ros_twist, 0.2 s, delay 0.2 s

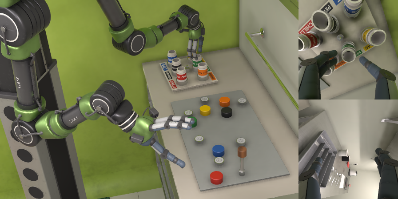R 532 -257 405, 98 -6 -20, 20 -2 98, 126, tips 0 -75 146, 12 74 147, -12 74 147. L 318 726 102, 0 0 -100, 17 98 0, 54, tips 0 36 146, 12 -35 146, -12 -35 146. Base. Camera 836 -1209 1246, -31 76 -57, 95 31 -10

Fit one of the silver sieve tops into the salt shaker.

right_twist: {linear: {x: 0.000, y: 0.000, z: 0.000}, angular: {x: 0.00, y: 0.00, z: 0.00}}
right_gripper: {position: 0.126}
right_thumb: {thumb_x: 0.000, thumb_y: 0.000, thumb_z: 0.000}
right_index: {index_x: 0.000, index_y: 0.000, index_z: 0.000}
right_middle: {middle_x: 0.000, middle_y: 0.000, middle_z: 0.000}
left_twist: {linear: {x: 0.079, y: -0.217, z: -0.015}, angular: {x: 0.01, y: -0.02, z: -0.35}}
left_gripper: {position: 0.043}
left_thumb: {thumb_x: 0.000, thumb_y: -0.001, thumb_z: 0.000}
left_index: {index_x: 0.000, index_y: -0.004, index_z: 0.000}
left_middle: {middle_x: 0.000, middle_y: -0.004, middle_z: 0.000}
cmd_vel: {linear: {x: 0.000, y: 0.000}, angular: {z: 0.00}}
